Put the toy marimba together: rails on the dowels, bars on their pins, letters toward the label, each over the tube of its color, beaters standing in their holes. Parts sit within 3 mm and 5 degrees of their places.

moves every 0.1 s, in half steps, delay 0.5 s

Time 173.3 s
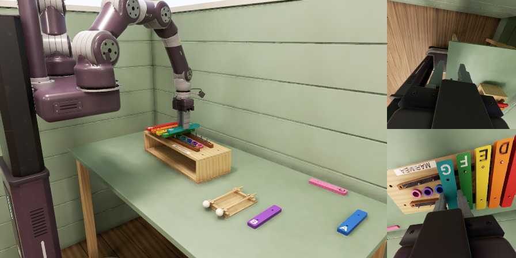C517 R488596557500600499441501580028e465482524 L342573601500600500580500559038e350450581

R499510499
R500508497
R500508497
R500508497
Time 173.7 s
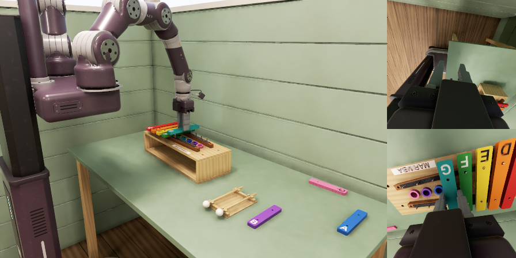C517 R488597557500600500440500580028e465482524 L342573601500600500580500559038e350450581

R500508497
R502506496
R502506496
R500508497
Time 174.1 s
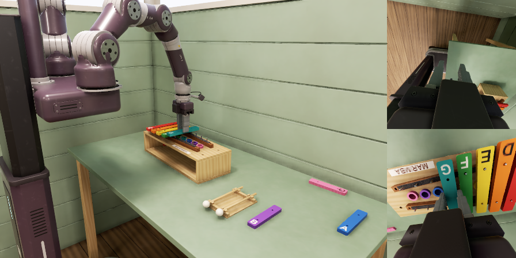C517 R488599557500600500440500580028e465484524 L342573601500600500580500559038e350450581

R499506499
R499502499
R499500499
hold
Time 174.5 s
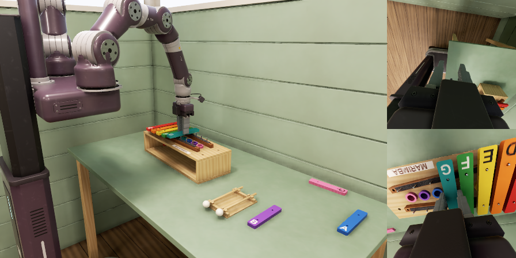C517 R488601557500600500440500580028e466486525 L342573601500600500580500559038e350450581

hold
hold
hold
R500500497500500500510
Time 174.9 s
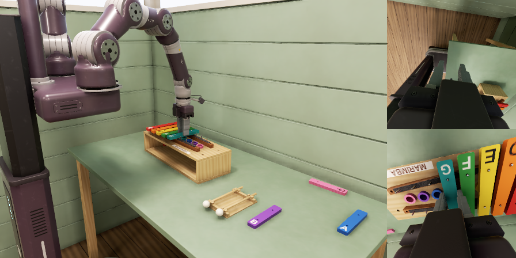C517 R488602557500600500440500580028e466487525 L342573601500600500580500559038e350450581

R500500497500500500503
R499492499
R499482499
R509478483501512499500
R528480457500532500500
R543484432500548500500
